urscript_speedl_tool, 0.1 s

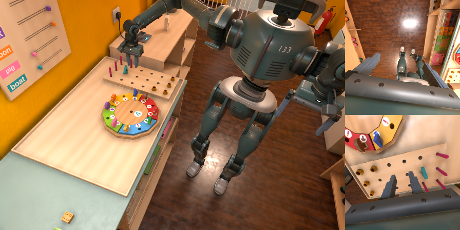R -147 744 1011, 0 100 0, -94 0 33, 32. L 429 474 426, 0 100 0, -83 0 55, 110. Base. Camera 911, 7 75 66, 100 -10 0

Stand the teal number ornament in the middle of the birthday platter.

speedl(in_tool([-0.143, 0.166, 0.080, 0.00, 0.00, 0.00]), a=5) # right
rq_move(180) # right
speedl(in_tool([0.000, 0.000, 0.000, 0.00, 0.00, 0.00]), a=5) # left
rq_move(0) # left
set_base([0.000, 0.000, 0.00])
